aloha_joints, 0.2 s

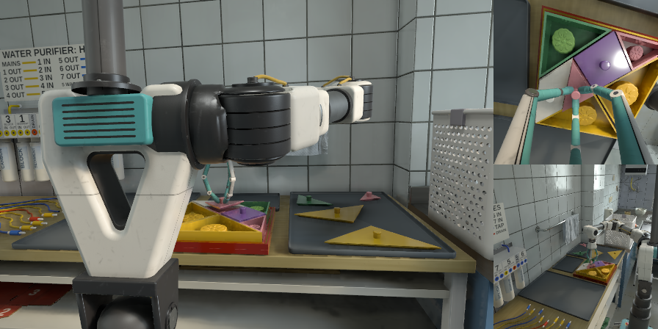R joints 101 36 -91 105 -83 91 86, 470 -57 83, 0 3 -100, -95 31 1, 11, tips 0 -11 198, 9 6 198, -13 7 199. Torso joints 307. Base. Camera -410 -253 324, 98 13 -15, 13 -99 -4
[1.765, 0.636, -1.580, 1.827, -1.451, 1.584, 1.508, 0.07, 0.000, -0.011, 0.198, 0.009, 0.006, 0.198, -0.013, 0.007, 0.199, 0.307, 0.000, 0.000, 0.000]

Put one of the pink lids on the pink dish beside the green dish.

[1.742, 0.658, -1.581, 1.840, -1.466, 1.556, 1.481, 0.00, -0.001, 0.000, 0.194, -0.009, 0.000, 0.190, 0.011, -0.005, 0.188, 0.307, 0.000, 0.000, 0.000]
